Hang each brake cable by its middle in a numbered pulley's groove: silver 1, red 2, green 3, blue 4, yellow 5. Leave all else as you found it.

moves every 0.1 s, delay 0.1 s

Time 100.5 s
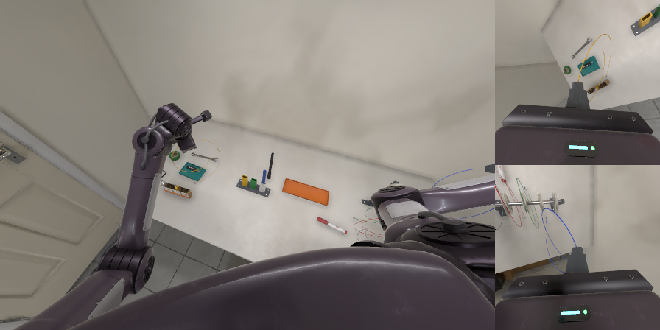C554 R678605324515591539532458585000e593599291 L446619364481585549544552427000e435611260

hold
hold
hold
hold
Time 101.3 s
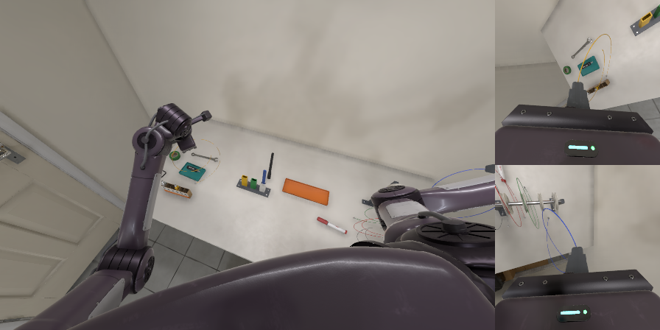C554 R678605324515591539532458585000e593599291 L446619364481585549544552427000e435611260

hold
hold
hold
R489500501
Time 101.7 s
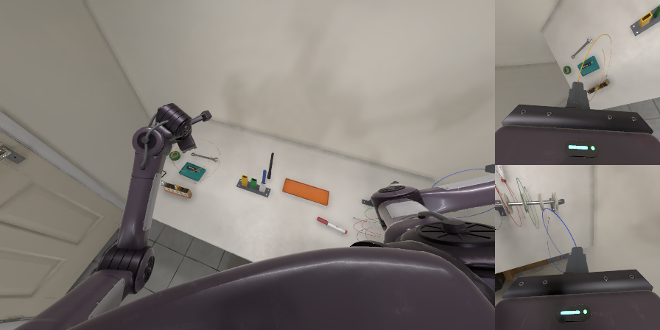C554 R678605324515591539532458585000e593599291 L446619364481585549544552427000e435611260

R478502504
R467504507500501501500
R461504509
R457505511
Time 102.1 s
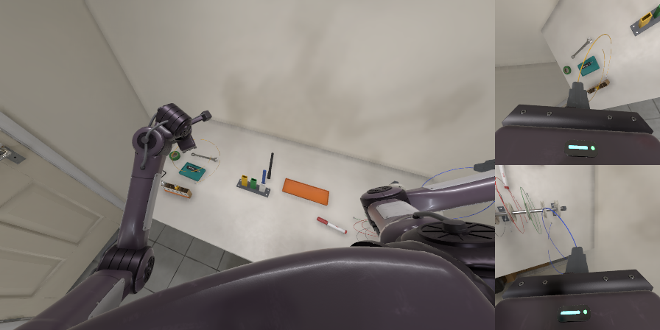C554 R667606327515591539533458585000e582604293 L445619364481585549544552427000e435611260

R456506511499500500500
R457509511
R461513510498500501500
R465518510498500502500
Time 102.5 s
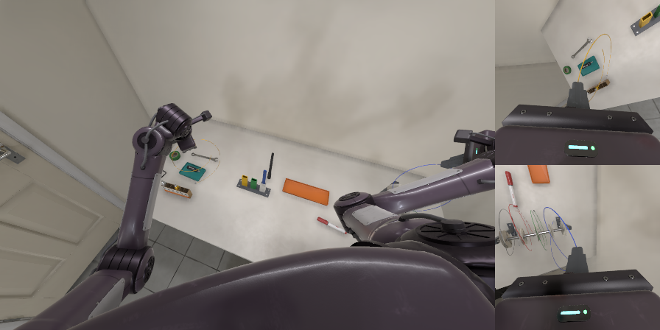C554 R651609331515591538533459585000e572610291 L446619364481585549544552427000e436611260

R468522510497499502500
R474526508496499502500
R480528505496499502500
R486531502496499502500
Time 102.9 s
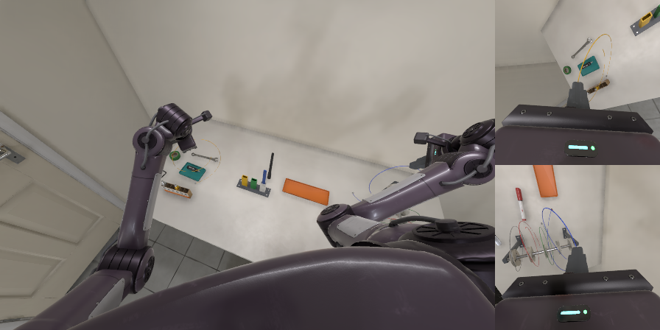C554 R636620336513594533533465588000e561616283 L446619364481585549544552427000e436611260

R492532499496498501500
R499531496496497501500
R504529494496497501500
R509524491496497500500
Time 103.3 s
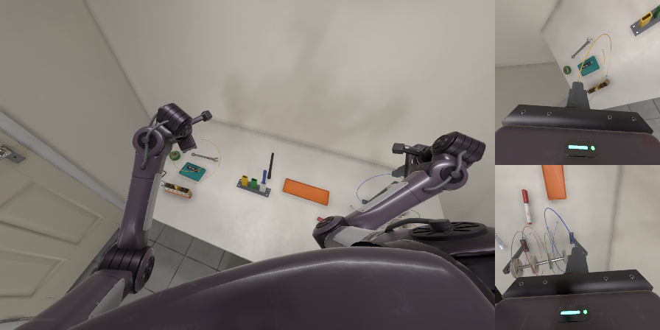C554 R634635336510596527531471591000e560619277 L446618364481585549544552427000e436611260

R514520489496496500500
R517516487497495500500
R518513486498495500500
R516510486498495499500
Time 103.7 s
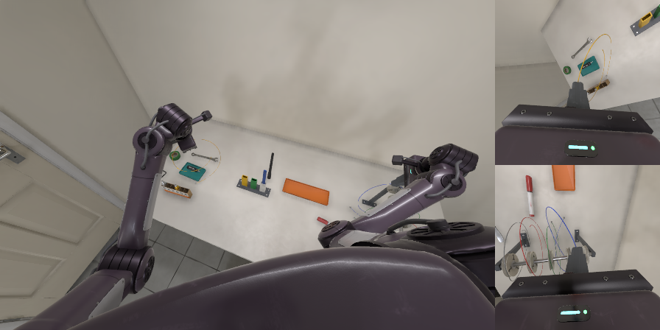C554 R640643333508597523526476594000e564619276 L446618364481585549544552427000e436611260

R515509488498496499500
R512508490498497500500
R509507492499498500500
R505505495
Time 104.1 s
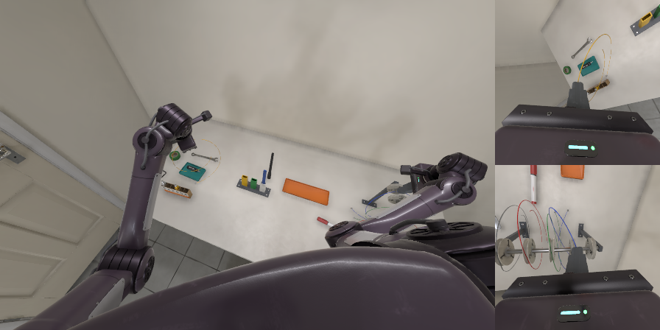C554 R647648328507598520520479596000e568618275 L446618364481585549544552427000e435611260

R502503497
hold
R499499499
hold
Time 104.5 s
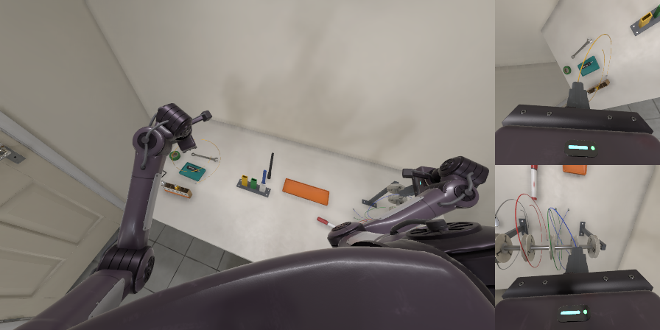C554 R648650327507598520519479596000e569619275 L446619364481585549544552427000e435611260

hold
hold
hold
R500501498
R500504498
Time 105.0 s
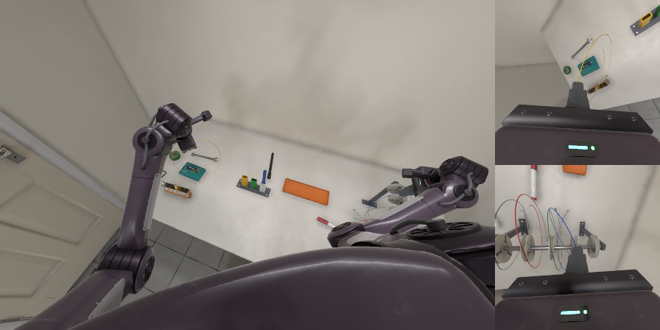C554 R648650327507598520519479596000e569619275 L446619364481585549544552427000e435611260

R500505498500501500500
R500504499
hold
hold
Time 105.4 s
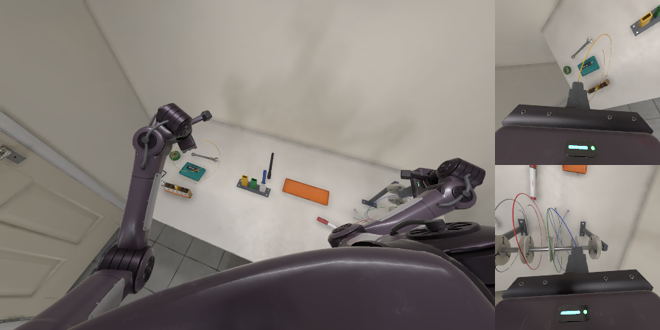C554 R649652327507598520520479596000e569619274 L446618364481585549544552427000e435611260

R499499498
hold
hold
hold
R499499499500500500510
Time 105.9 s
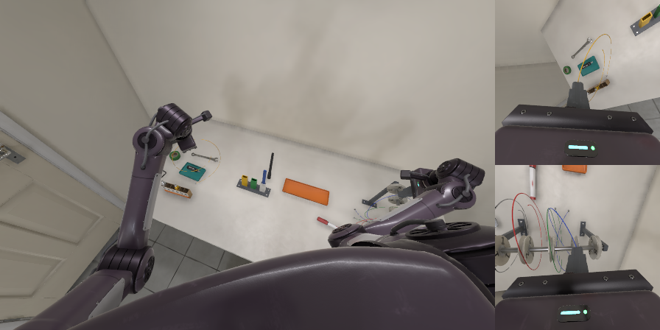C554 R649652327507598520520479596000e569619274 L446619364481585549544552427000e435611260

R499498499500501500507
R499495498
R499491498500500499526
R499485499503502499500
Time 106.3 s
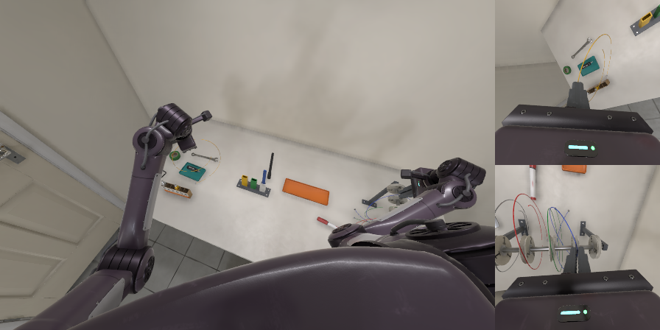C554 R648651327507598519521480596009e569619274 L446618364481585549544552427000e435611260

R499480498506504499500
R498478497508507499500
R498478497510508499500
R499483498509507499500
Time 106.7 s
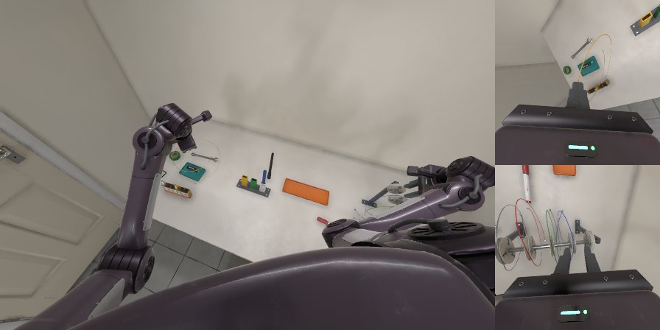C554 R648643326511595528528470591026e565618277 L446619364481585549544552427000e435611260

R499488498506505499500
R499494498503502500500
hold
hold
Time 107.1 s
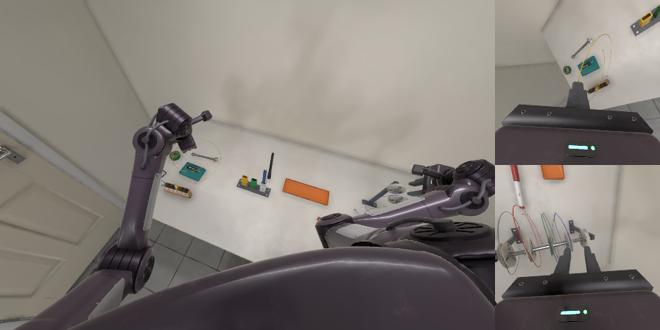C554 R648639326513593535533463587026e561617281 L446619364481585549544552427000e436611260

hold
hold
hold
hold
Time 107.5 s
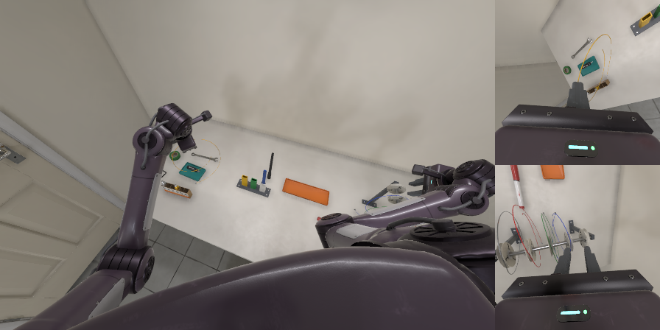C554 R648639326513593535533463587026e561617280 L446618364481585549544552427000e435611260

hold
hold
hold
hold
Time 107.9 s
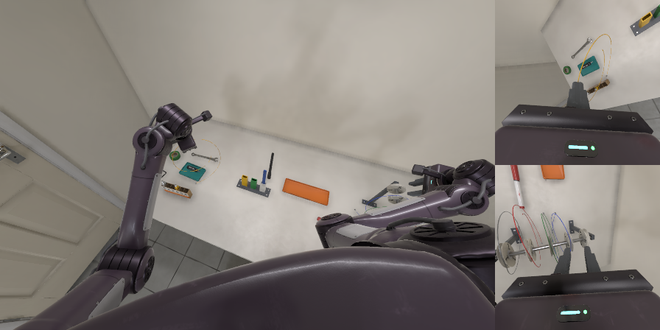C554 R648639326513593535533463587026e561617280 L446619364481585549544552427000e435611260

hold
hold
R496489501504501500500 L498496505
R491478505507502501500 L497494513501501500500
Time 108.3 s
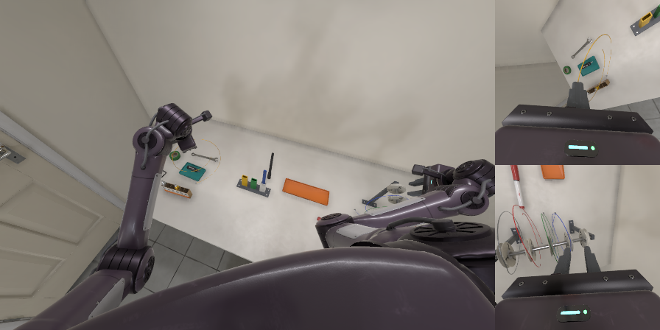C554 R647637326513592537533461586026e560617282 L446618365480585549544552427000e435611262

R483471513508503501500 L495492518
R475470520508505500500 L494491520502501499500
R467471527506507499500 L494489523503501499500
R461473531505508499500 L494488526503501499500
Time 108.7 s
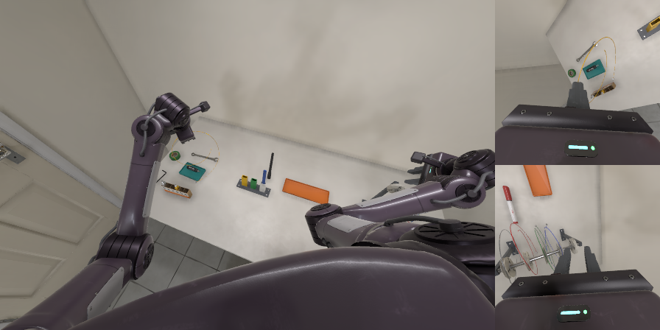C554 R637625335516588545539452579026e552615284 L444615375482584551543554427000e435606268

R457476531505508499500 L493486531503501499500
R455480530506508500500 L493485533503501499500
R452486529507508501500 L494485533503502500500
R449490527508508502500 L494486530503502500500
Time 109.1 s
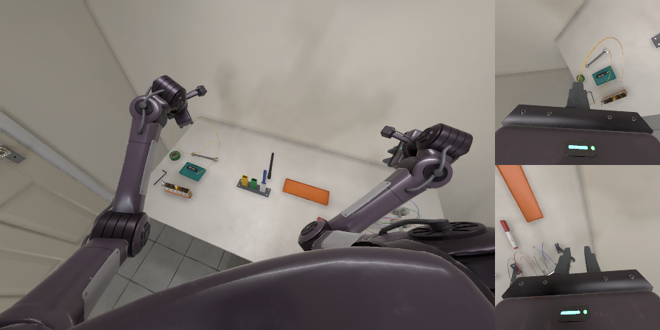C554 R618616349523584550548446569026e550621271 L441609390484582555542556429000e434596278

R446493523511508505500 L494487526503501499500
R445495519515508508500 L494489521
R444496516518509512500 L495491517502501499500
R445496513520510515500 L496493513
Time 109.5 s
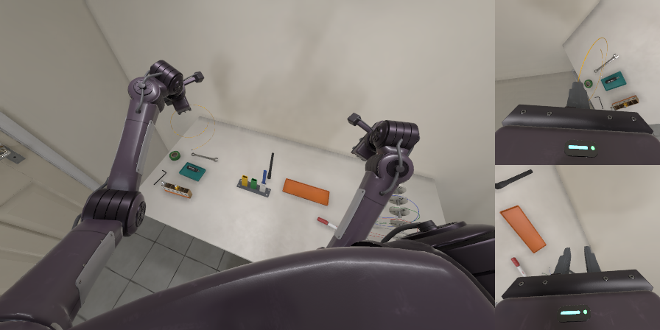C554 R594614358522574563563440549026e553624255 L439605400485581557542557430000e434586284

R451497510520509516500 L497495508502500500500
R460498508518507515500e512498468 L499496504
R472498505513505511500
R482499502508502507500 L500498500
